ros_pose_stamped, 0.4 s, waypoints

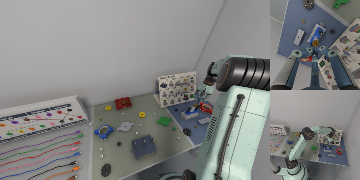R 352 -430 205, -4 0 -100, 100 -1 -4, 2, tips 0 -9 148, 8 4 147, -8 4 147. Base. Camera 52 183 700, 73 -24 -64, -32 -95 0
pose: {position: {x: 0.3517, y: -0.4303, z: 0.2046}, orientation: {x: -0.712, y: -0.702, z: 0.015, w: 0.014}}
gripper: {position: 0.0015}
thumb: {thumb_x: 0.0000, thumb_y: -0.0086, thumb_z: 0.1475}
index: {index_x: 0.0079, index_y: 0.0041, index_z: 0.1469}
middle: {middle_x: -0.0077, middle_y: 0.0042, middle_z: 0.1470}
base: {forward: 0.0000, left: 0.0000, turn_left: 0.000}

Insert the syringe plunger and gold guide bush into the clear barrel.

pose: {position: {x: 0.3520, y: -0.4302, z: 0.2010}, orientation: {x: -0.712, y: -0.702, z: 0.015, w: 0.014}}
gripper: {position: 0.0001}
thumb: {thumb_x: 0.0000, thumb_y: -0.0025, thumb_z: 0.1448}
index: {index_x: 0.0016, index_y: 0.0004, index_z: 0.1432}
middle: {middle_x: 0.0004, middle_y: -0.0021, middle_z: 0.1415}
base: {forward: 0.0001, left: -0.0001, turn_left: 0.000}
